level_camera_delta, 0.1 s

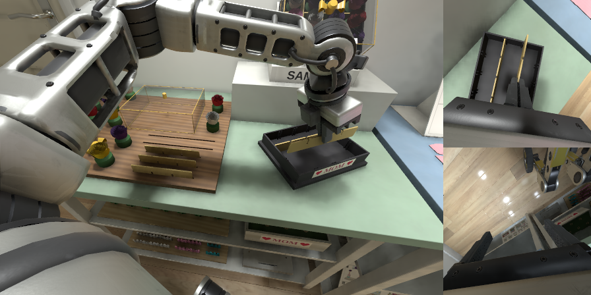R 401 253 -122, 0 100 0, -85 0 53, 110. L 239 260 325, 39 91 14, 33 0 -94, 2. Base. Head 32 42. Camera 346, 0 68 74, 100 0 0

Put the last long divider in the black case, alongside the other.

R500500500 L503500499500500500498
